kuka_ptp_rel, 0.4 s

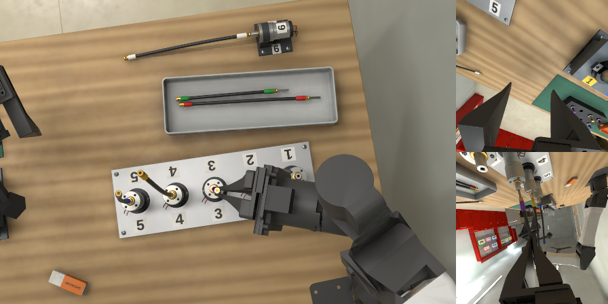R joints 24 -37 143 11 48 -17, 275 -90 997, 34 88 -33, -93 36 2, 5. L joints 12 18 81 69 89 25, 411 203 948, 19 -6 -98, -22 97 -10, 75. Camera 266 -93 1642, 10 -2 -99, -20 -98 0

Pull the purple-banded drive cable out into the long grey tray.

R: PTP_REL {A1 0.00, A2 0.01, A3 -0.68, A4 1.81, A5 0.54, A6 0.00}
R: GRIP(1.4)
